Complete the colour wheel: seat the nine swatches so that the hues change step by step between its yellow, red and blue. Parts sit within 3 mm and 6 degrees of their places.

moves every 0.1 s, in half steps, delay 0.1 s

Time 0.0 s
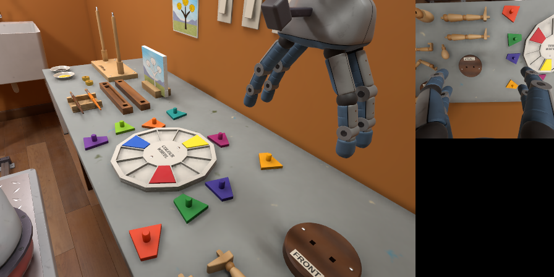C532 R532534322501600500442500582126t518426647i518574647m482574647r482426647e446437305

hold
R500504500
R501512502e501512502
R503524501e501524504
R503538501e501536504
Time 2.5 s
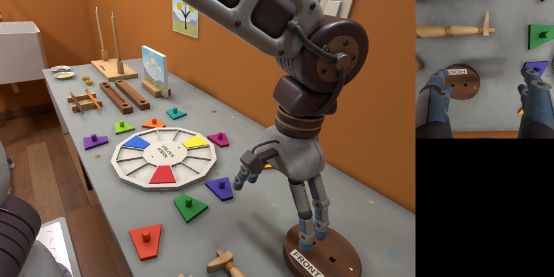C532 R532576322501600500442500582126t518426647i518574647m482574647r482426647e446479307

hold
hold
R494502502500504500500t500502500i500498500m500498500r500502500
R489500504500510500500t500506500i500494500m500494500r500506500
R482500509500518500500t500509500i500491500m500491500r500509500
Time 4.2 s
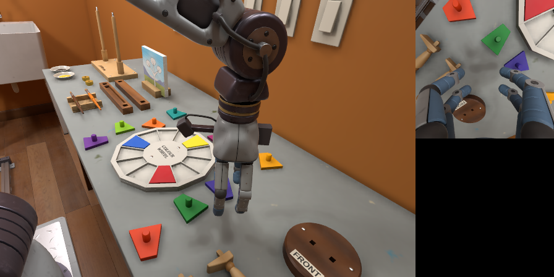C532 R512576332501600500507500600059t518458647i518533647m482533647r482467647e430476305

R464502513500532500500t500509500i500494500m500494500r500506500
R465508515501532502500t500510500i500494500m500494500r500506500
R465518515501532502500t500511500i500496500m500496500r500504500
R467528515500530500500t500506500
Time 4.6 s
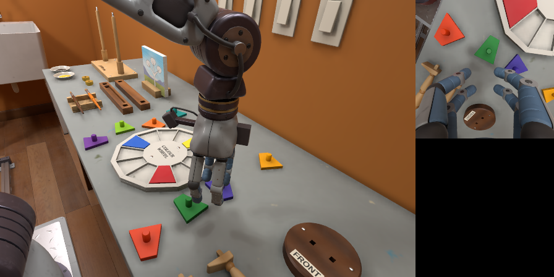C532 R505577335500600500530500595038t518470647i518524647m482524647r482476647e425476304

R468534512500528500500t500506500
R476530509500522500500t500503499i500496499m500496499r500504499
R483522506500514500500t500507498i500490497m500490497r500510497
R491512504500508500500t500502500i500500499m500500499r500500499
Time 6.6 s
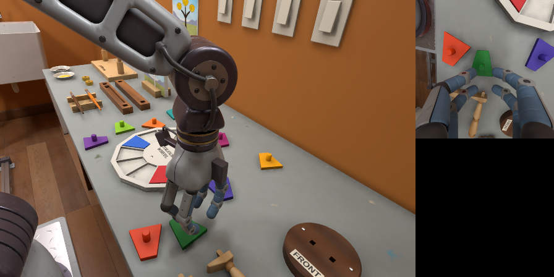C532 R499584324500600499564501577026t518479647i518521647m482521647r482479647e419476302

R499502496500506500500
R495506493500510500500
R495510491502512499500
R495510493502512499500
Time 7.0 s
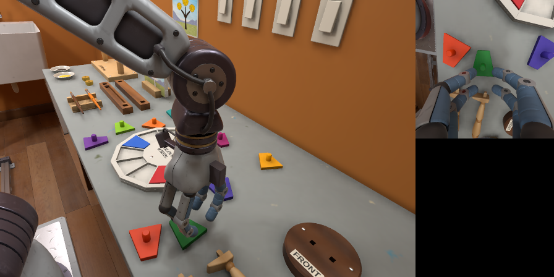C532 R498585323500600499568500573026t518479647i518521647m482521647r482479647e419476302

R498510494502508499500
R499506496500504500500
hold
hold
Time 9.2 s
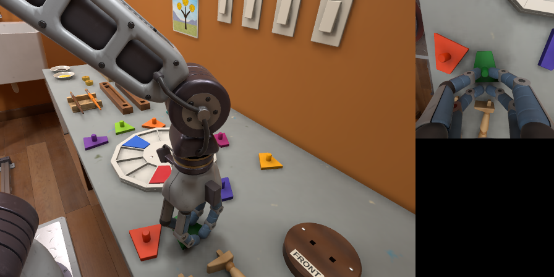C532 R498592322501600500572500570009t518488646i518513646m482507644r482493644e422476303

R500484500t500514494i500481492
R499474509500494500500t500512495i500484493m500491496r500509496
R497466525503480501500t500507497i500490496m500497499r500503499
R492468552503460501500t500506498i500492497m500499500r500501500
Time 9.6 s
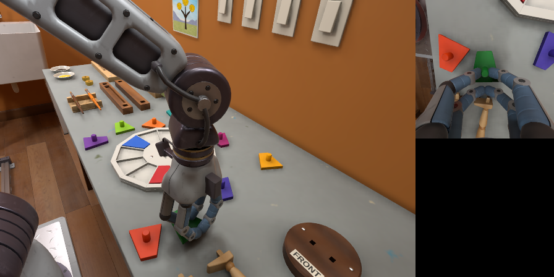C532 R497588324501600500569500572008t518488646i518513646m482506643r482494643e420476302

R489478579503440501500
R484490600504424499500i500491497
R481496612506414498500t500508497i500489496m500496498r500504498
R476500618506410498500t500509496i500487495m500494497r500506497
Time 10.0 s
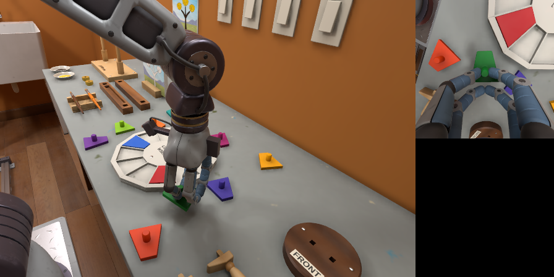C532 R495584341501600502530498595009t518488646i518513646m482507644r482493644e421476302

R474502619506410498500t500511496i500485494m500492497r500508497
R473500619506410498500t500512495i500483493m500490496r500510496
R473498619507408497500t500513494i500481492m500489495r500511495
R470500618507408495500t500513494i500480491m500488494r500512494
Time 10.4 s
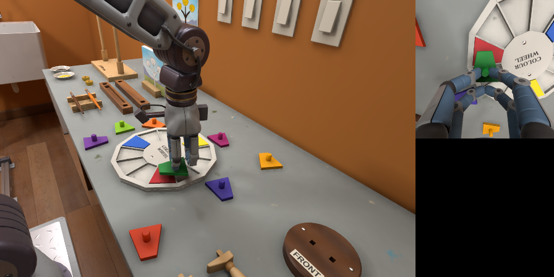C532 R489584366500600505466496594008t518489646i518513646m482506644r482494644e427476307

R467500615507410495500
R464500614507410495500i500481492m500489495r500511495
R464500614506410493500
R465502610508412493500
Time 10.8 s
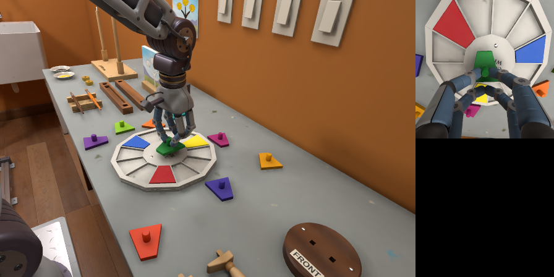C532 R482584390500600508415495553008t518489646i518513646m482506644r482494644e432477316

R465504601508416493500
R469506582506430493500
R478508560504450494500t500512494i500482492m500490495r500510495
R487506535503470497500t500510496i500485494m500493497r500507497
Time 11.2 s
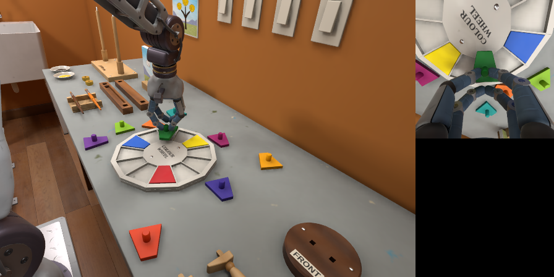C532 R475585410499599512400499501008t518489646i518513646m482506644r482494644e436479328

Rt500506497i500491496m500498499r500502499
Rt500505498i500492497m500499500r500501500
hold
R500500500t500506498m500498499r500502499
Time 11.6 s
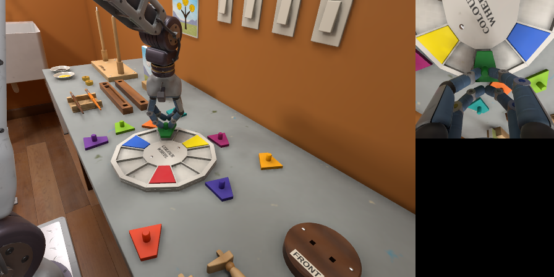C532 R474585413499599513400500492009t518488646i518513646m482507644r482493644e436480330

R501498502i500491497
R503498503502498499500
R503502503
R503510501
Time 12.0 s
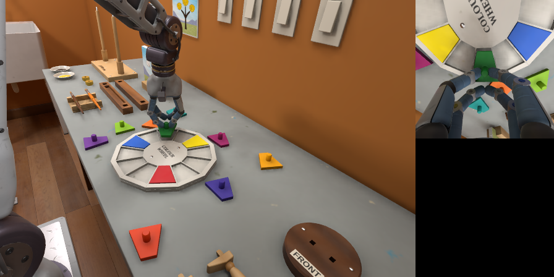C532 R474585413500599513400501491009t518488647i518513646m482507644r482493644e436480330

R500516500
R499514498
R500510496
R500506496497500499500
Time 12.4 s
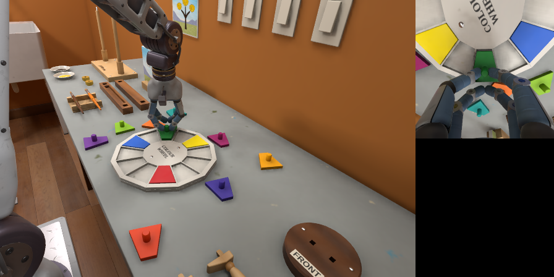C532 R474588413500599513400501491009t518488647i518513646m482507644r482493644e437481331

R501504497493500498500
R501506502487500501500
R500508504485500499500
R498510505485500499500
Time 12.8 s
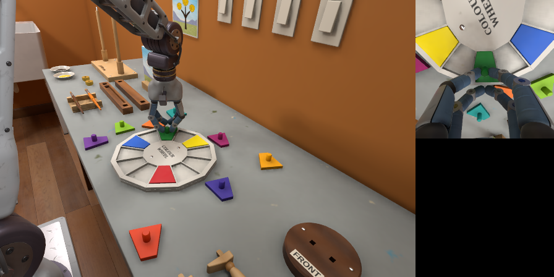C532 R475589413500600507400500491009t518488647i518513646m482507644r482493644e437481333

R500506504489500500500
R501504502496500500500
hold
hold
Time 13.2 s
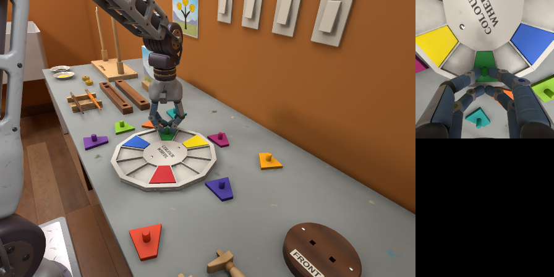C532 R475590413500600501400501491009t518488647i518513646m482507644r482493644e439483338

hold
Rt500503499i500496499m500499500r500501500
R500502500t500499500i500499500m500499500r500501500
R500500500i500501500m500501500r500499500
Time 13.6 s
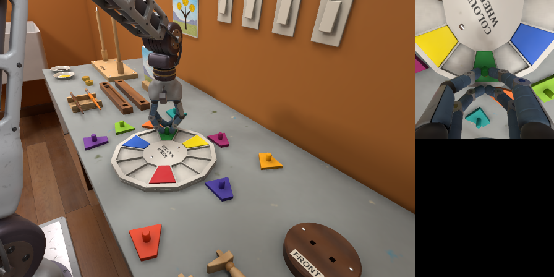C532 R475590413500600501400501491011t518487647i518514647m482507645r482493645e438483338

Rt500499500
R500496500i500501500m500502500r500498500
R500492500t500499500i500501500
R497480503t500495499i500505499m500506500r500494500
R493470511t500493500i500507500m500510501r500490501
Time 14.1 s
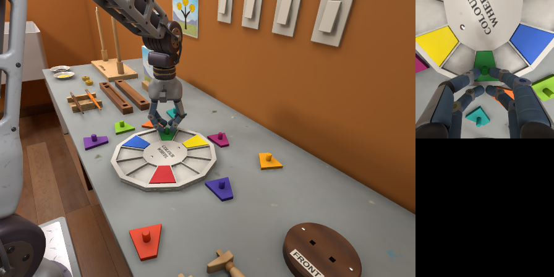C532 R475589413500600501400501491014t518486647i518515647m482509645r482491645e438483337

R479470529500502500500i500505500m500510502r500490502
R465478550498504501500t500497500
R454496565498504501500m500504501r500496501
R453510567500504500500
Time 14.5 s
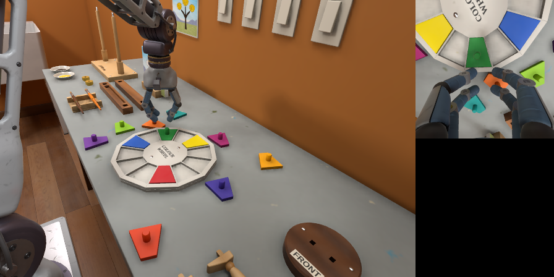C532 R469584421500600501400500492026t518479647i518521647m482519646r482481646e437483339

R460514558500504500500
R473512540m500501500r500499500
R486508520
hold
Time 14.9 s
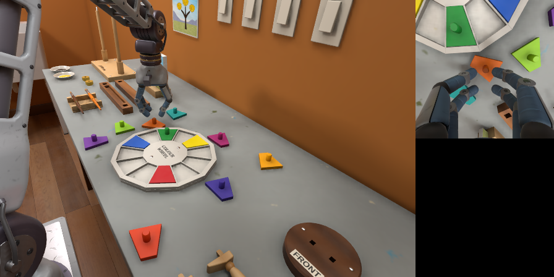C532 R462586431501600500400501495026t518479647i518521647m482521646r482479646e436487348

hold
hold
R500514500
R499528503
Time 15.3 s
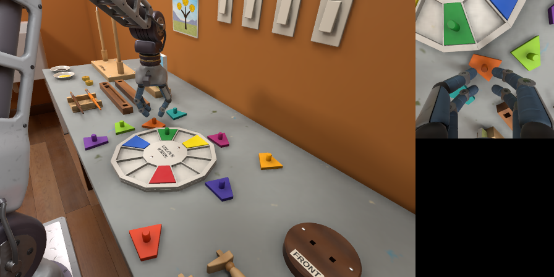C532 R462587432500600501400500495026t518479647i518521647m482521646r482479646e436487348

R499530503
R500520500
R500512500
hold
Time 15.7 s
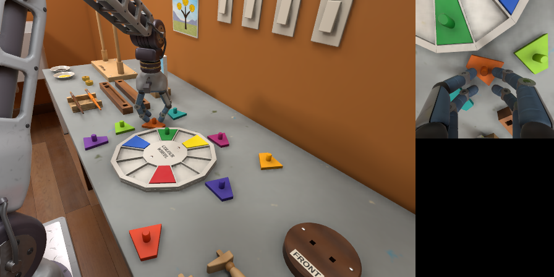C532 R462592432500600500400500495026t518479647i518521647m482521646r482479646e436488350

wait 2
Rt500503500i500496500m500497500r500503500
Rt500507500i500493500m500493500r500507500
Rt500510500i500495500m500490500r500510500
Rt500505500i500495500m500495500r500505500
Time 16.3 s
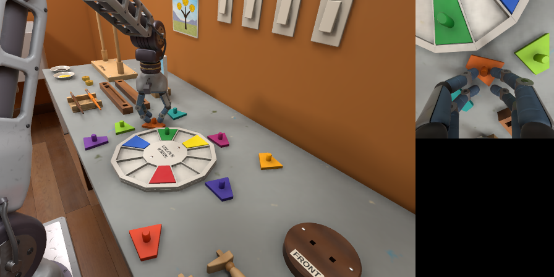C532 R462592432500600501400500495017t518484647i518517647m482517647r482483647e436488351

Rt500504500i500495500m500495500r500505500
Rt500504498i500492497m500494497r500506497
Rt500509496i500487494m500488495r500512495
Ri500486494m500489495r500511495
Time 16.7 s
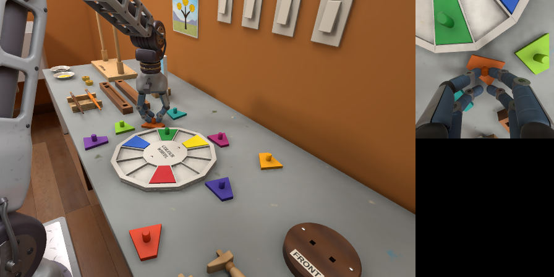C532 R462592432500600501400500495010t518488647i518513647m482509645r482491645e436488351

R500494500t500511495i500486494m500491496r500509496
R500482500i500486494
R505462496500508500500i500485494m500491496r500509496
R511446489500520500500
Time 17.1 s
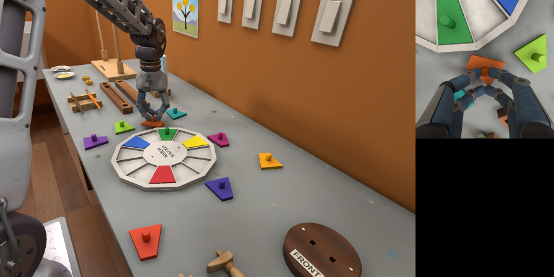C532 R462590432500600501400500495008t518488646i518513646m482506644r482494644e436488350

R521438477499538498500i500484494
R533442462499560498500t500511496
R544456451499578498500t500512495i500484493m500490495r500510495
R547476444499586496500i500482492m500489495r500511495
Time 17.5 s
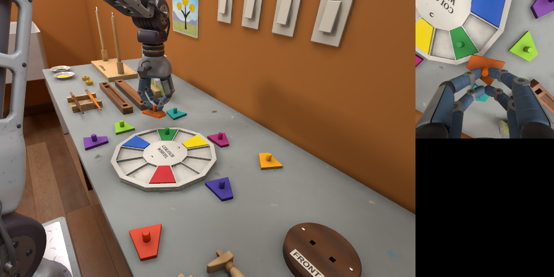C532 R467578426501600500404501528008t518488646i518513646m482506644r482494644e436485343

R548492441499588496500t500514494i500481491m500487494r500513494
R547498437500590496500
R545500438500590496500t500513494m500488494r500512494
R542498435502590495500
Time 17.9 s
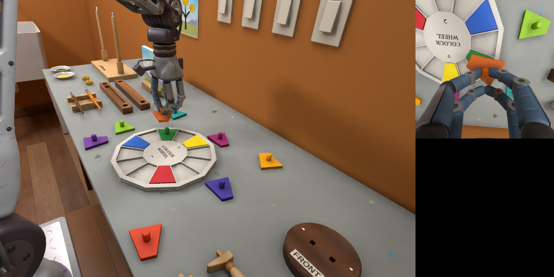C532 R477576413503600499440503580008t518489646i518513646m482505644r482494644e437482335

R542500435502590493500
R539498434502592493500t500512495i500482492m500489495r500511495
R535500435502592495500
R533498434504590494500
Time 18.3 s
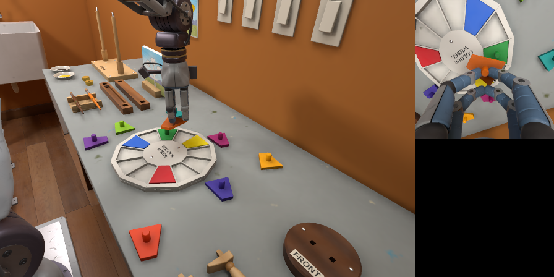C532 R486576400506600498502502600008t518489646i518513646m482506644r482494644e436479327

R531500435504590494500
R531502435504590494500t500511495i500484493m500490496r500510496
R529508436504590494500m500491496r500509496
R525518437505590492500
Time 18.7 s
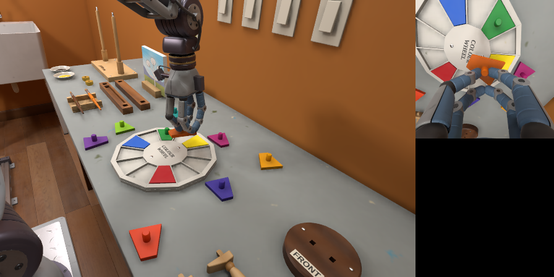C532 R492576386508600497562498578008t518489646i518513646m482506644r482494644e434478319

R523530442505588492500t500510496i500485494
R521538447506584493500m500492496r500508496
R517536455504570494500
R511528468504550494500i500486494
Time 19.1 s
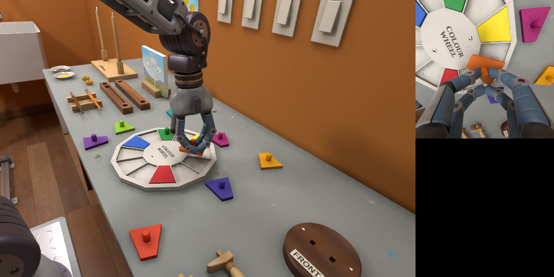C532 R497582374510599496596491527008t518488647i518513646m482506644r482494644e433477315

R506518483503530497500t500509496m500493497r500507497
R503508492
hold
hold
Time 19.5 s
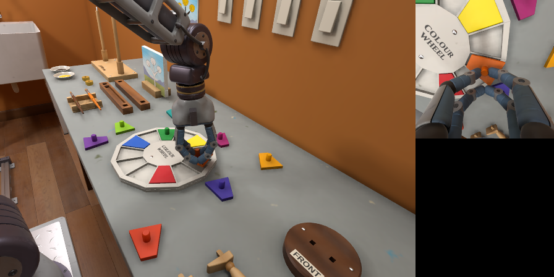C532 R498586371511599495599489509008t518488647i518513646m482506644r482494644e434477315

R499498498498500501500i500487495
R499500496
R497508499
R498514501
R498514501
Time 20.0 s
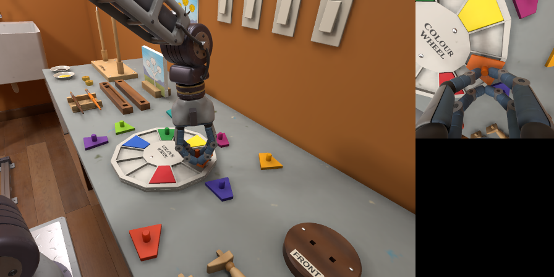C532 R498586370511599495599490509008t518488646i518513647m482506644r482494644e434477315

R497512499
R496508501501500502500
R496506501502500506500
R500504500504500509500
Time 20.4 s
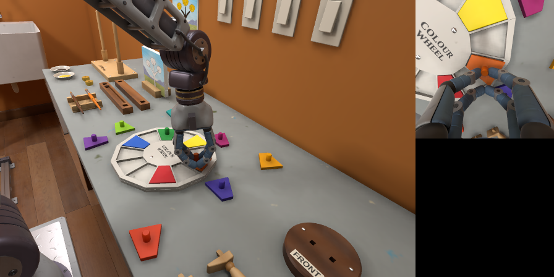C532 R498589370510599495599490509008t518488646i518513647m482506644r482494644e435477316

R502506499507500512500
R504508499507500512500
R504506499506500511500
R504504499503500507500
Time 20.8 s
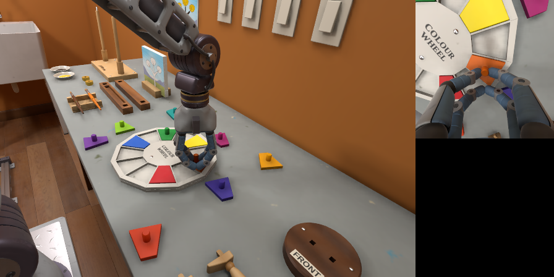C532 R498590370503600498600497509008t518489646i518513647m482506644r482494644e437478317

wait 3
R500502500t500507497i500490496m500495498r500505498
Rt500502499i500496499m500498499r500502499
Rt500499500i500501500m500501500r500499500
R498500501
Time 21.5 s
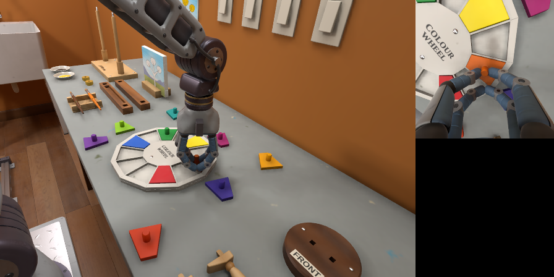C532 R498590370499600500600501509010t518488647i518513647m482506645r482493645e438478317

R498498501t500499500i500501500m500501500r500499500
R500492500t500499500i500501500m500501500r500499500
R500480500t500497500i500503500m500503500r500497500
R504470500t500494500i500506500m500509501r500492501
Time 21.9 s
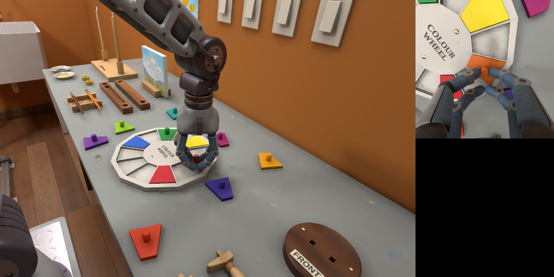C532 R498589370499600500600501509013t518486647i518515647m482508645r482492645e438478317

R519470504500504500500t500493500m500511501r500489501
R539476507500510500500
R571486512500520500500t500498500m500506501r500494501
R599496514500526500500
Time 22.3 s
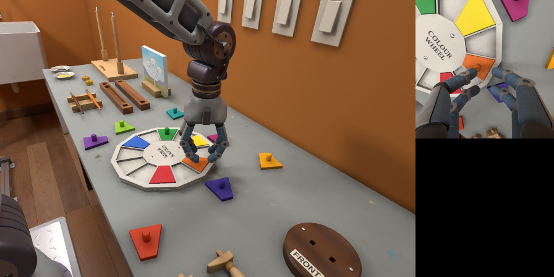C532 R503583371500600500600500504026t518479647i518521647m482518646r482482646e438478317

R616502518500532500500r500498501
R623504520499534498500
R620510519499532498500
R610516518501530497500
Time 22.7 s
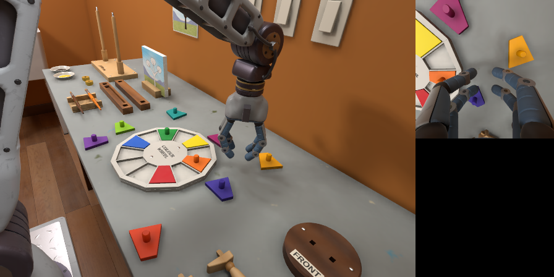C532 R528584375499600500598501481026t518479647i518521647m482520646r482480647e454483325

R585514515501522497500
R557512510501514497500
R527506505499508498500
hold
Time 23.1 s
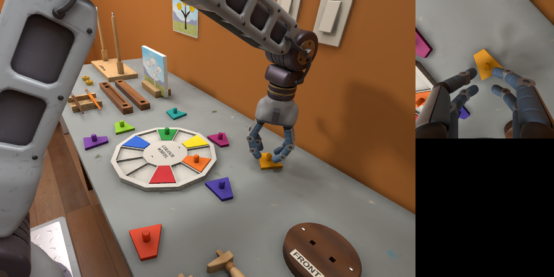C532 R544587377500600500594500467026t518479647i518521647m482520646r482480647e468490331

hold
R500500500
R500502500
R500514500
R500528500
